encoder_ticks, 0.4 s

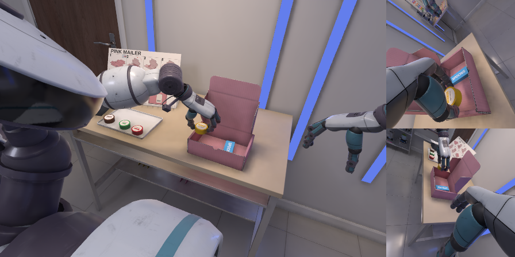R joints 81 71 -28 99 103 -83 -35, 676 -442 1007, -1 0 -100, 52 85 0, 110, tips 21 -8 153, 30 123 154, 6 123 155. L joints 105 37 -69 108 67 -65 -11, 752 -6 925, 30 10 -95, -28 96 1, 45, tips 21 -23 153, 30 -89 154, 6 -89 154. Torso joints 352. Base. Camera 43 -249 1445, 76 30 -58, 39 -92 4
2972,2852,1724,3179,3216,1100,1648,110,21,-8,153,30,123,154,6,123,155,3244,2469,1261,3280,2816,1309,1922,45,21,-23,153,30,-89,154,6,-89,154,352,0,0,2048

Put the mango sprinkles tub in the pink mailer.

2968,2853,1724,3180,3217,1104,1647,110,21,-8,153,30,122,155,6,122,155,3216,2391,1233,3165,2774,1361,1885,30,22,-36,151,29,-81,153,6,-86,153,353,0,0,2048
